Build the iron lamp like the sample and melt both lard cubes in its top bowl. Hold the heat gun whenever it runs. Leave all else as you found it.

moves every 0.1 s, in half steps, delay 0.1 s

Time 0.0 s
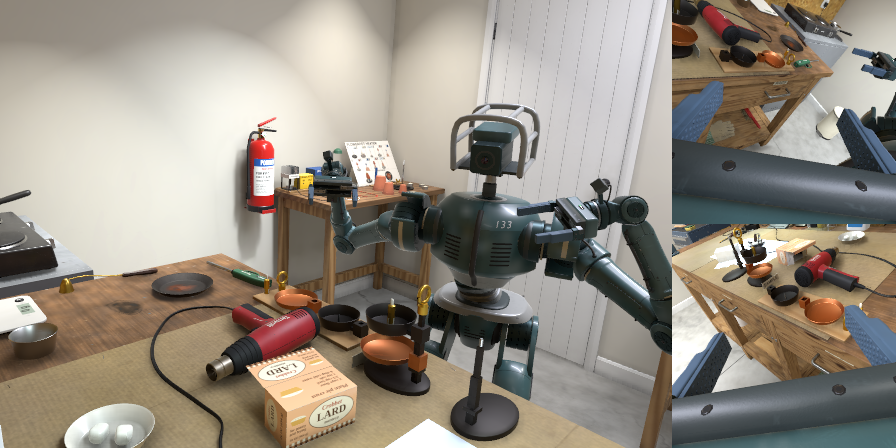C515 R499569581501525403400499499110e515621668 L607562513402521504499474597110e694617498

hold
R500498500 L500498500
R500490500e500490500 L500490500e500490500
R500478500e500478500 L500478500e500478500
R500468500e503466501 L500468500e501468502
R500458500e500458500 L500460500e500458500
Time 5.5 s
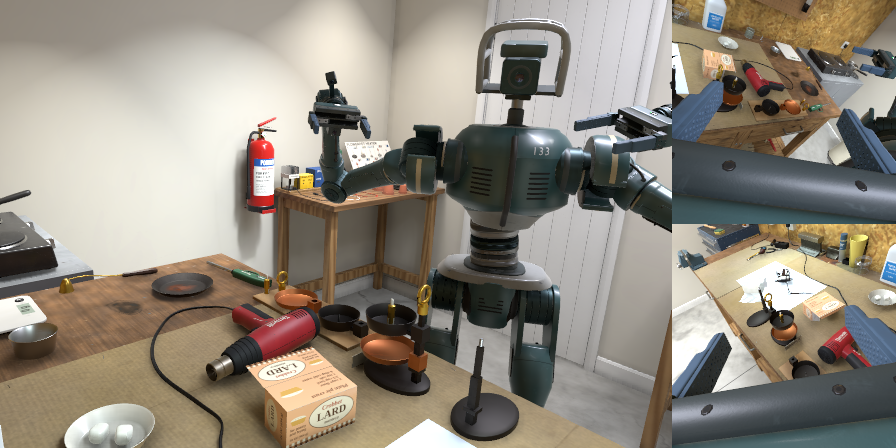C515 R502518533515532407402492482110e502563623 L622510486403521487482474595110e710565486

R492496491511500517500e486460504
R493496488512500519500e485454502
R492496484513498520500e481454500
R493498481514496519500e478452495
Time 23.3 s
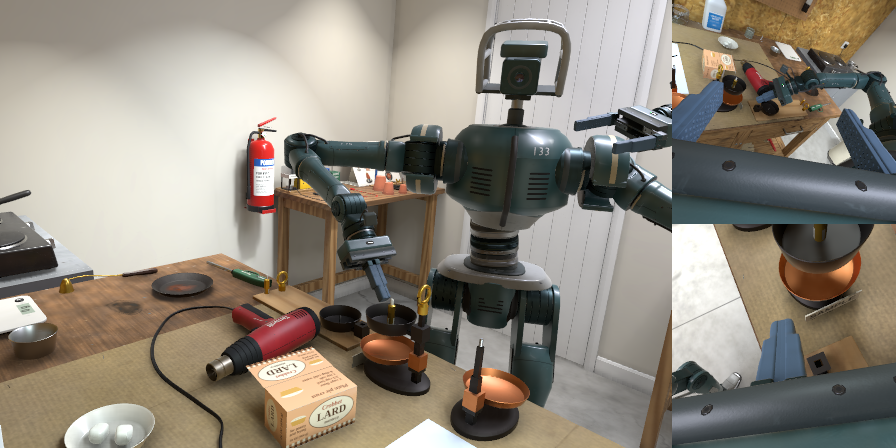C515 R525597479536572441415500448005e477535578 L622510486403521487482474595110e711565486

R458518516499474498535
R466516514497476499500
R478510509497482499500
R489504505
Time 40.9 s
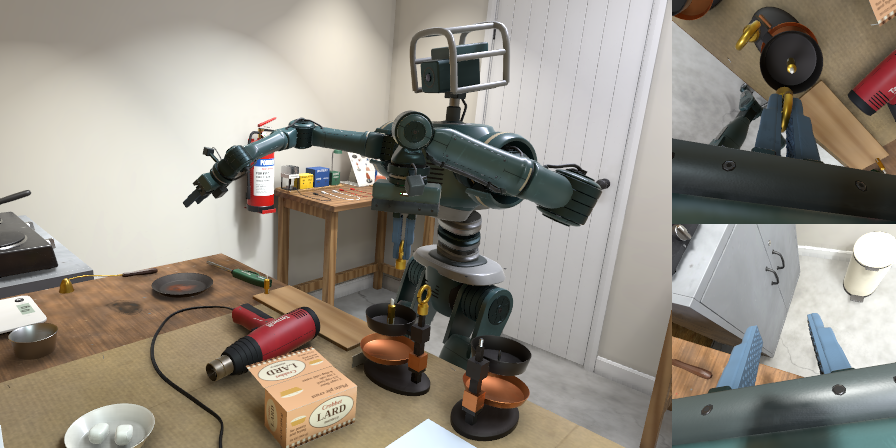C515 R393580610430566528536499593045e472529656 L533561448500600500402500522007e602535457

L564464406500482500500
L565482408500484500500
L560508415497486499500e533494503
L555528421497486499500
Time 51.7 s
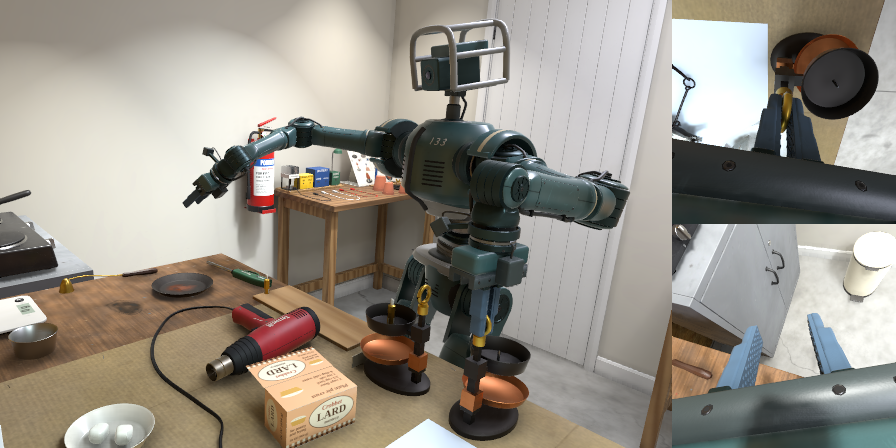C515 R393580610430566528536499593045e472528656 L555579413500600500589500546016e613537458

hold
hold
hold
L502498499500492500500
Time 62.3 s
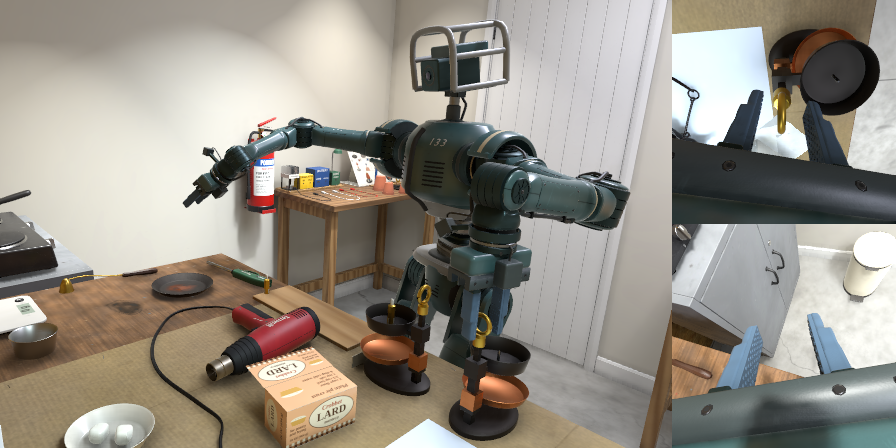C515 R393580610430566528536499593045e472528656 L555579413500600500590500543040e613537458

L500498500500450500500
L500500500500406500500
L500500500500386500500e502496499
L500500500500380500500
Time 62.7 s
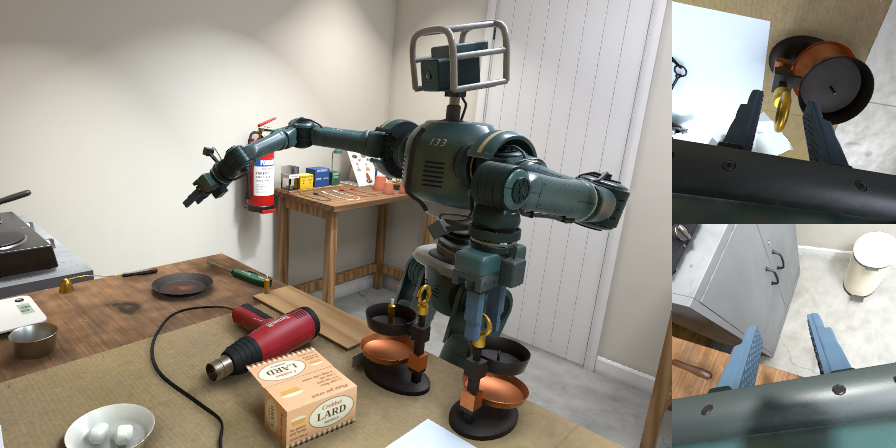C515 R393580610430566528536499593045e472528656 L555579413500600500561500579040e613537458

L500500500500380500500
L500502500499380498500
L500500500499380498500
L500500500499378498500
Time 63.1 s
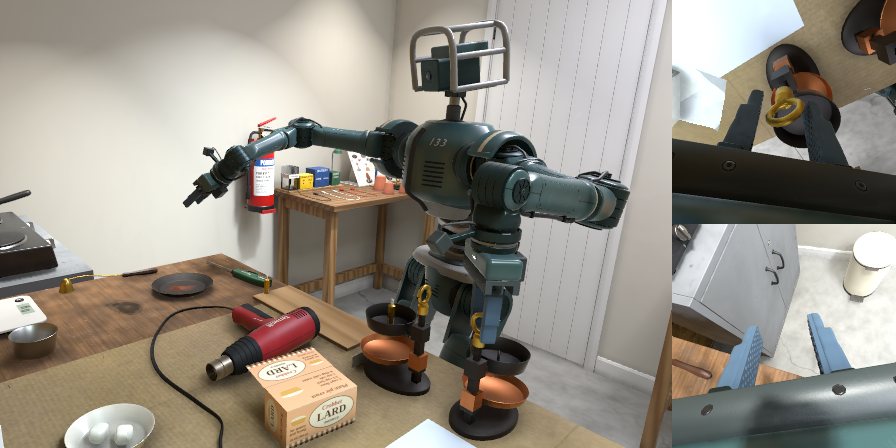C515 R393580610430566528536499593045e472528656 L555579413500600500477500597040e613537458

L500500500498378501500
L500500500498380501500
L501500502500380500500
L500500500500390500460e501494497
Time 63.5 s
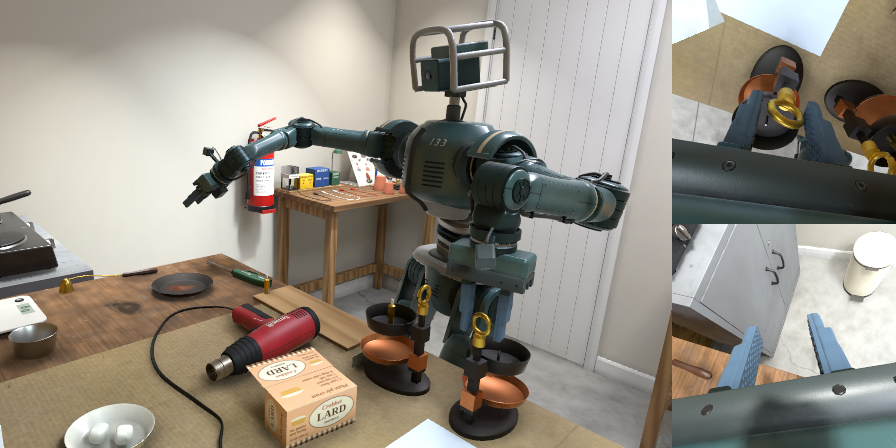C515 R393580610430566528536499593045e472528656 L555579413500600500409500542040e613538458

L500500500499430498500
L500500500500472500500
hold
hold
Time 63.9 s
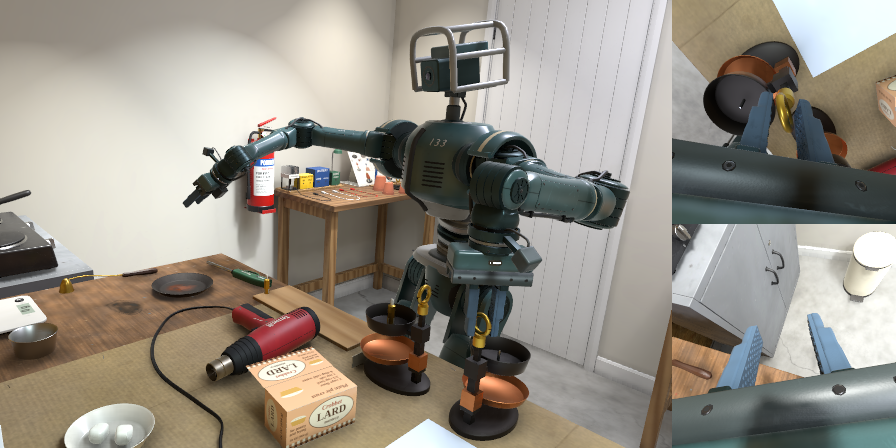C515 R393580610430566528536499593045e472529656 L554579413499600500400499500014e613537458

hold
hold
L504502500499550498500
L504502500499600498500
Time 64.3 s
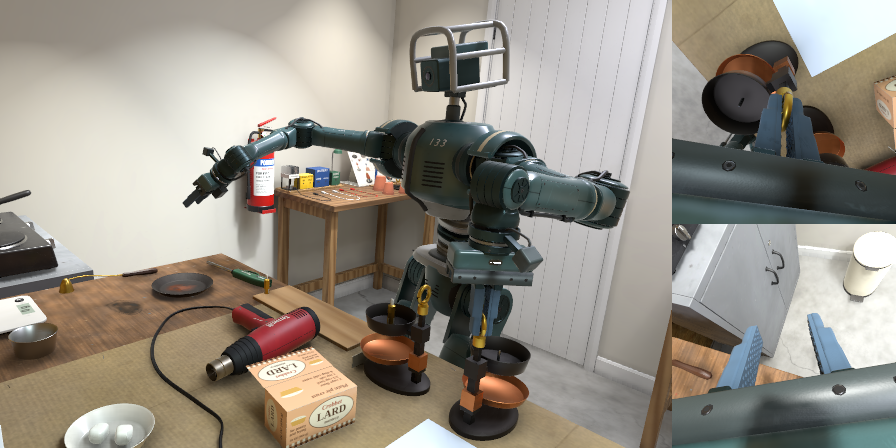C515 R393580610430566528536499593045e472529656 L554579413499600500400499504007e613537458

L504502500502622499500
L504502500502624499500
L504502500500622500500
L503502501502624499500
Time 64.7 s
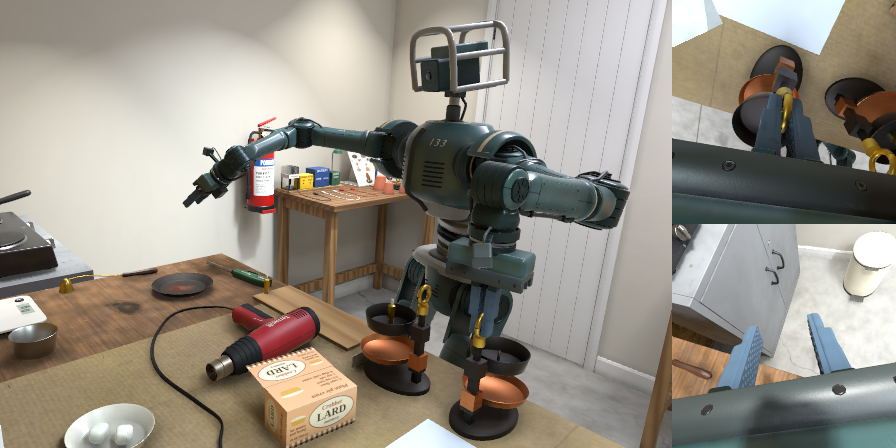C515 R393580610430566528536499593045e472529656 L554579413500600500439500579007e614537458

L503502501502624499500
L503502501502622499500
L503502501502622499500
L503502501502624499500
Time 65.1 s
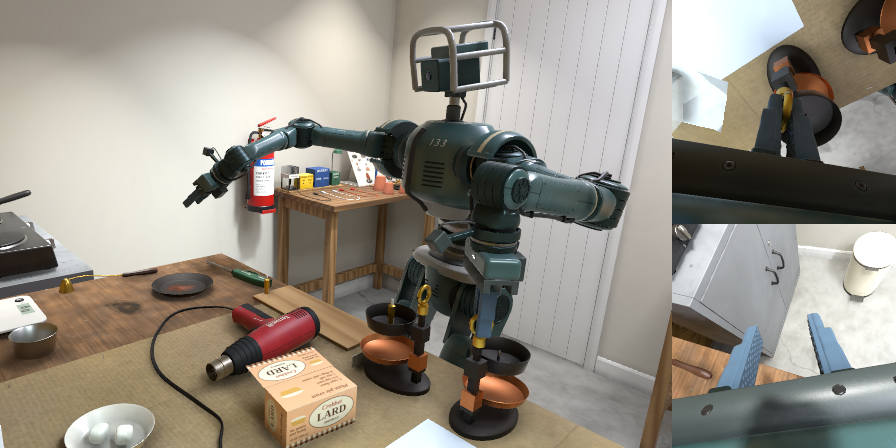C515 R393580610430566528536499593045e472529656 L554579413500600500524500597007e613537458

L502502503502622499500e502494499
L502502503502614499533
L502502503502572499500
L502502503502528499500
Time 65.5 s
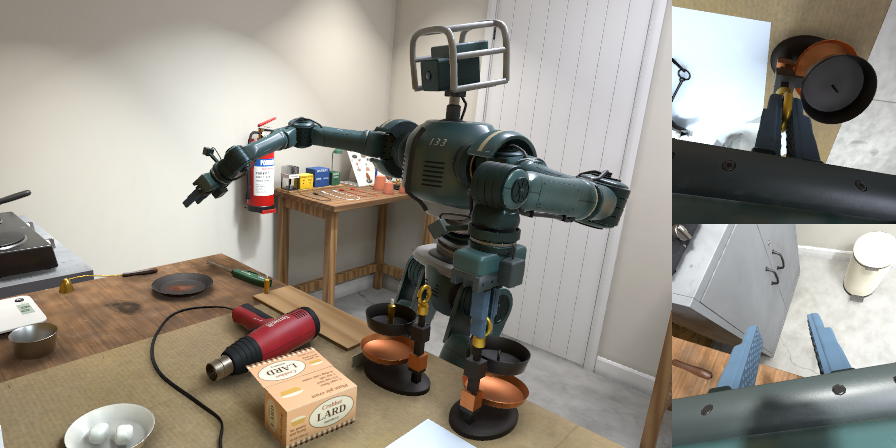C515 R393580610430566528536499593045e472528656 L555579413500600500588500548013e614537458

L500502500500506500500
L499500498
hold
L500498500500492500500
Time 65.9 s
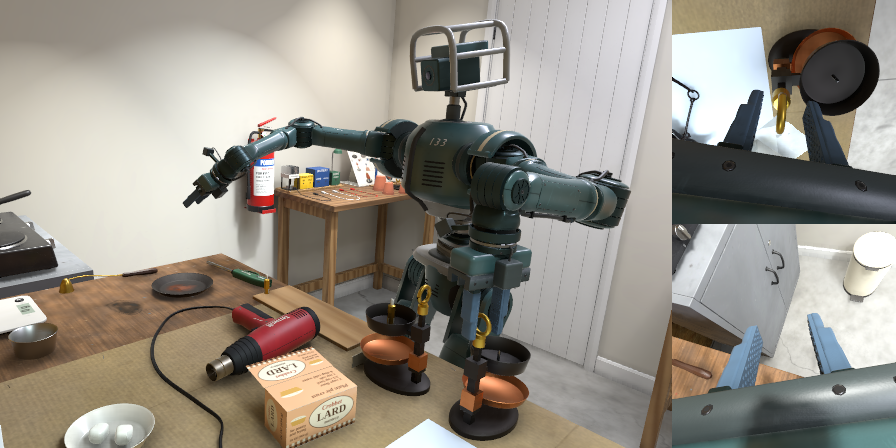C515 R393580610430566528536499593045e472528656 L555579413500600500590500543040e614537458

L500500500500450500500
L500500500500406500500
L500500500500384500500
L500500500500380500500
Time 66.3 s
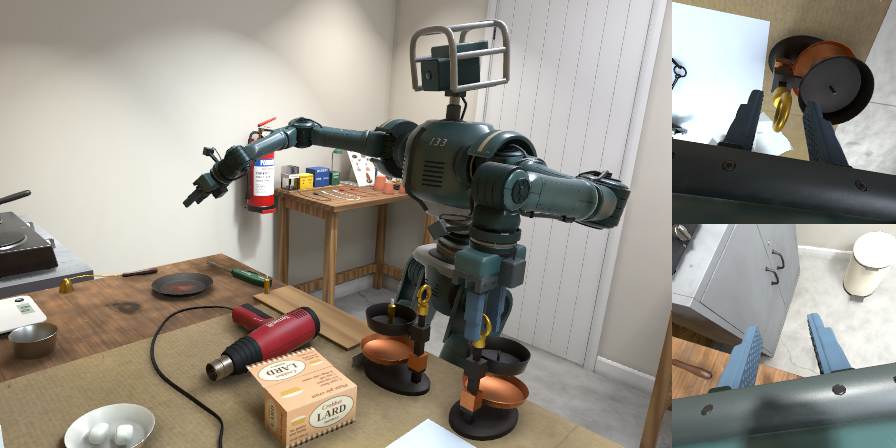C515 R393580610430566528536499593045e472528656 L555579413500600500561500579040e613537458

L500502500499378498500
L500500500499380498500
L500500500498380501500
L500500500498378501500
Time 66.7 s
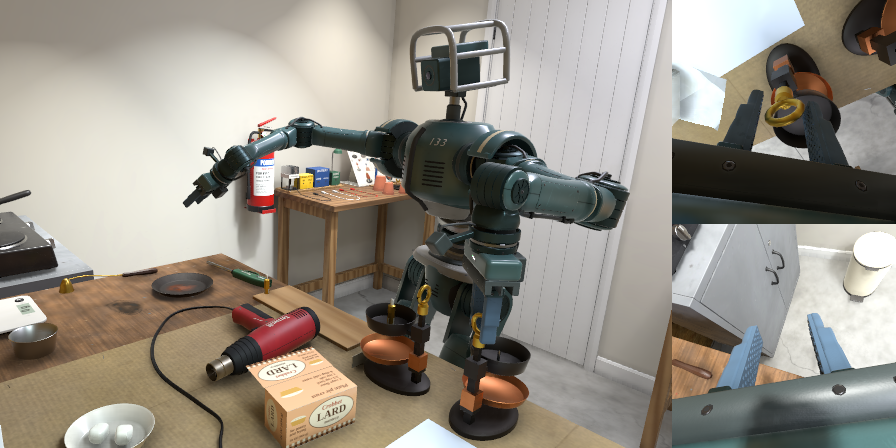C515 R393580610430566528536499593045e472528656 L555579413500600500477500597040e613538458

L500500500500378500500e502496499
L498500501500378500500
L500500500499382498500
L500500500499390498460
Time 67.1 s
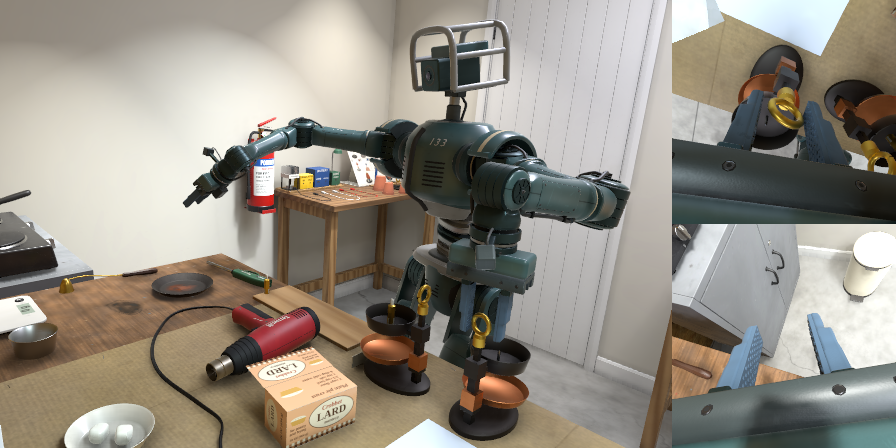C515 R393580610430566528536499593045e472528656 L555579413500600500409500542040e613537458

L500500500500430500500
L500500500500472500500
hold
hold
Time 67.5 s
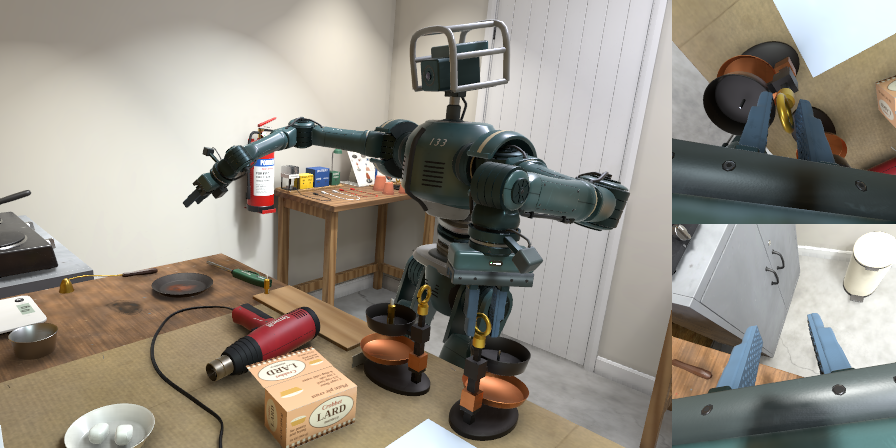C515 R393580610430566528536499593045e472528656 L554579413500600500400500500015e613537458

hold
hold
hold
hold
L504502500500548500500
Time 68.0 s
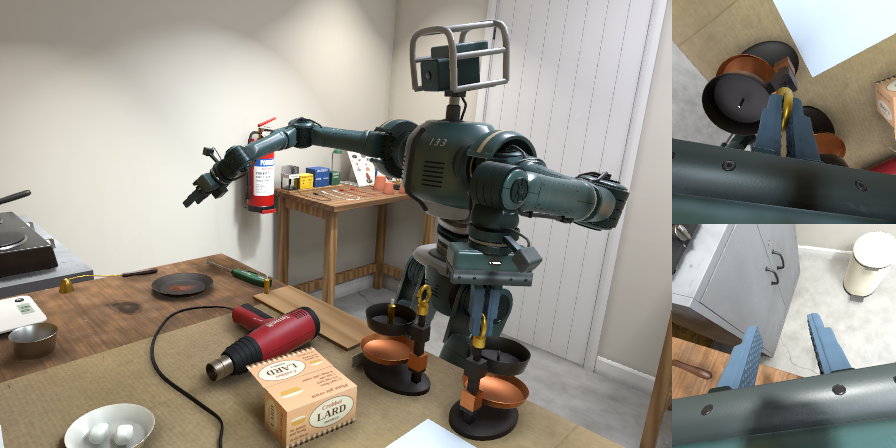C515 R393580610430566528536499593045e472528656 L554579413500600500400500501007e613537458

L504502500500598500500
L504502500502618499500
L504502500502620499500
L504502500500620500500
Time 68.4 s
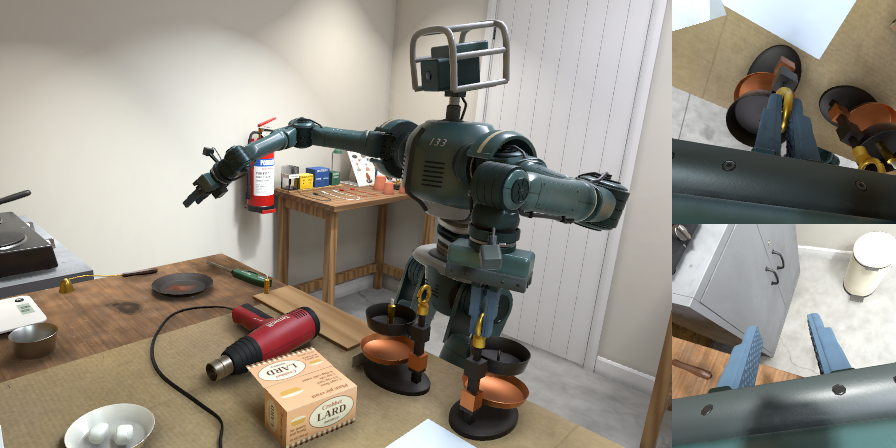C515 R393580610430566528536499593045e472528656 L554579413500600500429500571007e613538458

L503502501502618499500
L503502501502618499500e501492497
L503504501502620499500
L503506501502618499500
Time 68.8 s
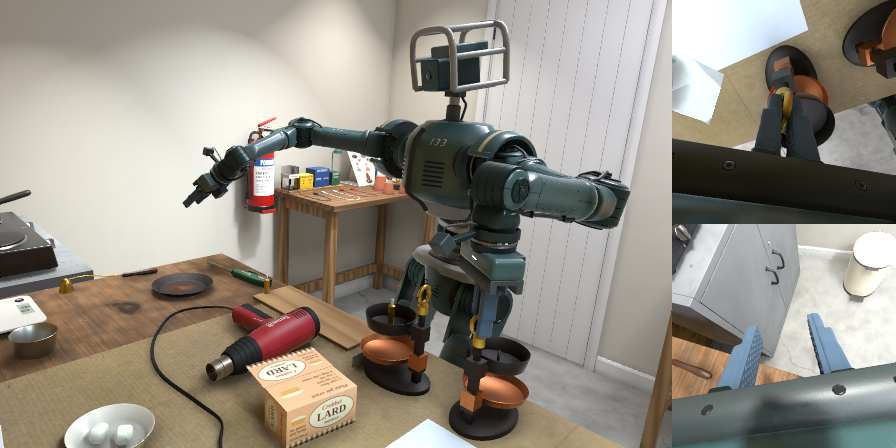C515 R393580610430566528536499593045e472528656 L554579413500600500508500600007e613537458

L503506501502618499500
L501508502502612499500
L502510503502606499500
L502510503502594499500
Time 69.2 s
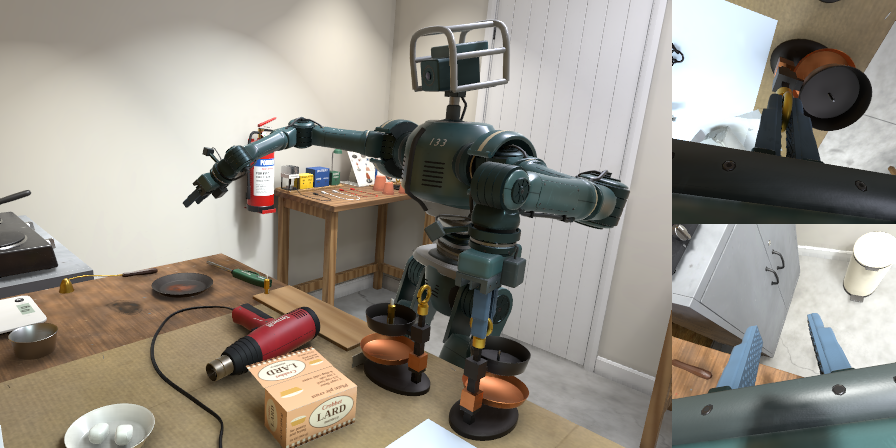C515 R393580610430566528536499593045e472528656 L554579413499600499579501561007e613537458

L504512502502584499500
L504512502502570499500
L504512502502558499500
L505512504501544497500
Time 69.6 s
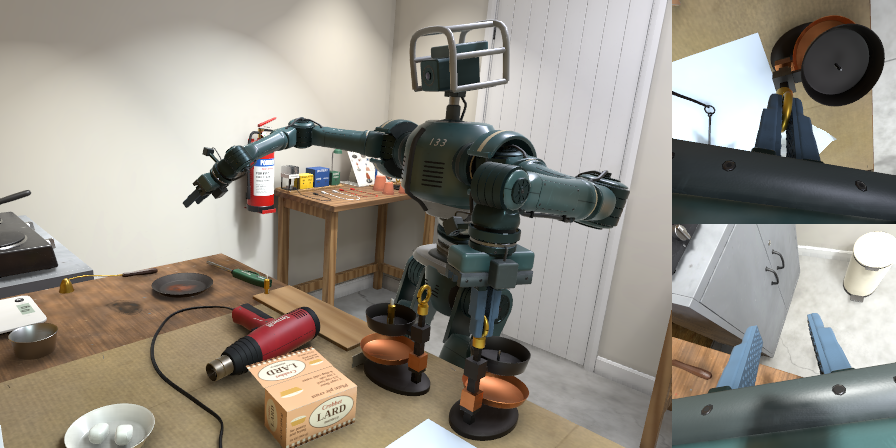C515 R393580610430566528536499593045e472528656 L554579412499600499599501513007e613537458

L505512504501532497500
L505512504502526499500
L505512504502518499500
L505512504501510497500
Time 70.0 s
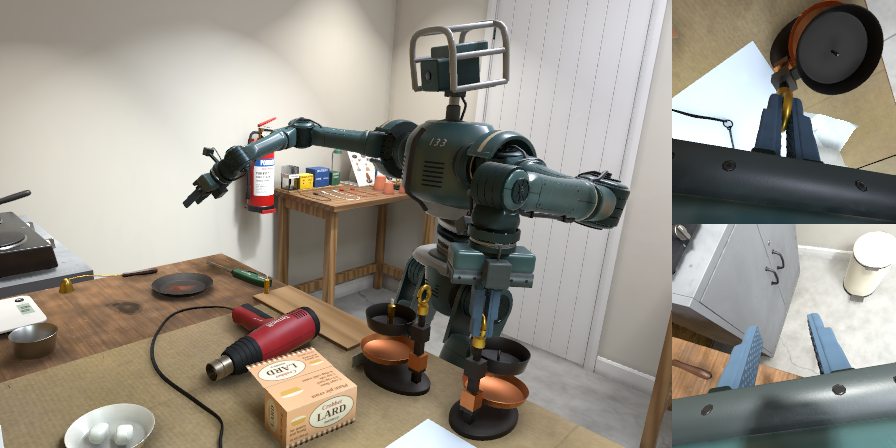C515 R393580610430566528536499593045e472528656 L554579412499600499600501495007e614537458

hold
hold
L502500499500500500500
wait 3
L500500500
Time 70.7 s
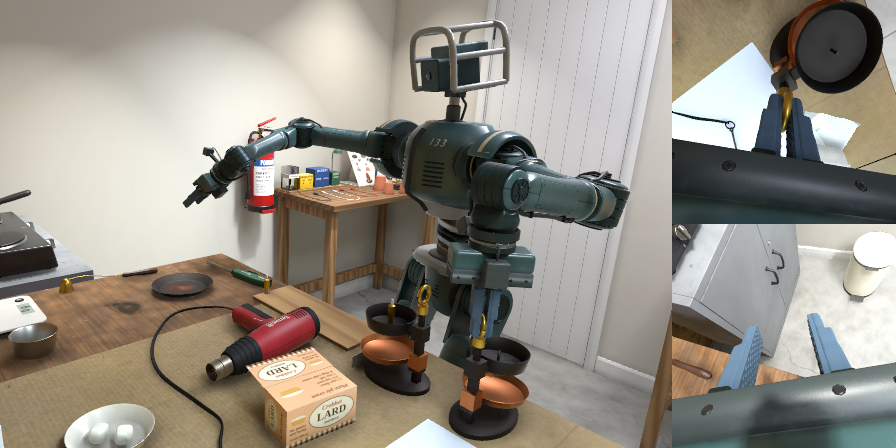C515 R393580610430566528536499593045e472528656 L554579412499600499600501494007e613537458

hold
hold
hold
L500500500500500500517
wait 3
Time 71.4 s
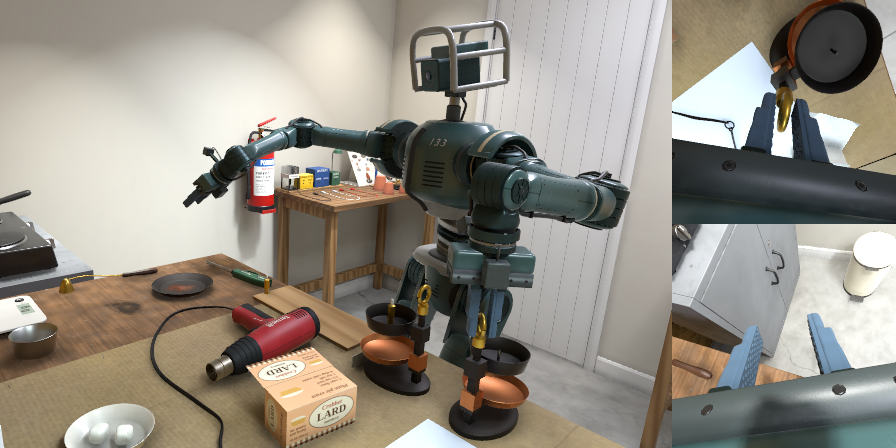C515 R393580610430566528536499593045e472528656 L554579412499600499600501494024e613537458

hold
hold
L503480501502504499500
L505460504502504499508
L497446511501498502500
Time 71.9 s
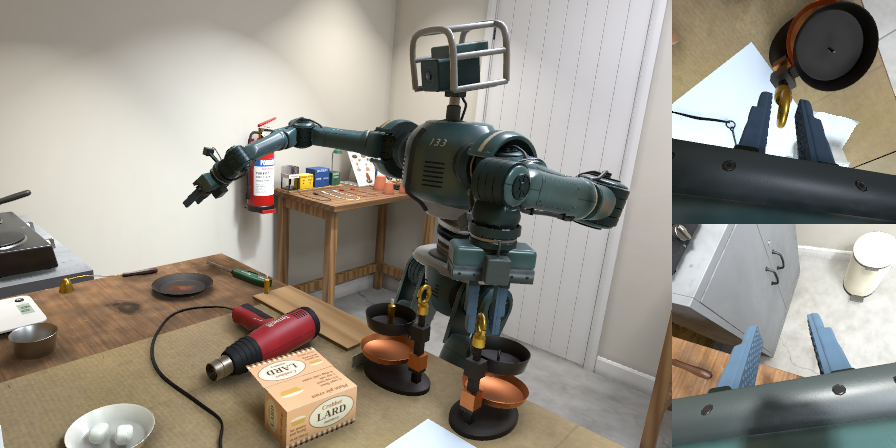C515 R393580610430566528536499593045e472528656 L554575413500600500600500492028e613536458

L487444520502490503500
L471448537504482507500
L458456554506474510500
L444458573510466515500
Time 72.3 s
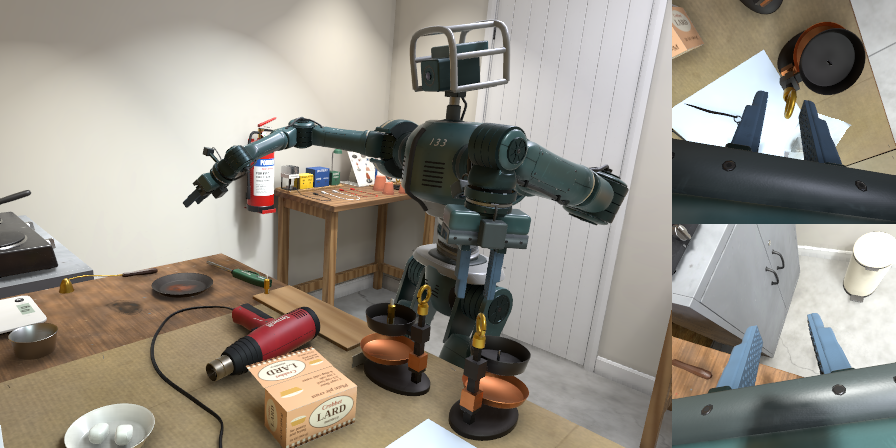C515 R393580610430566528536499593045e472528656 L549564420494600502600506505032e612535458

L432460584512458519500
L426470593511454521500
L422484598512450523500
L421502601515450524500
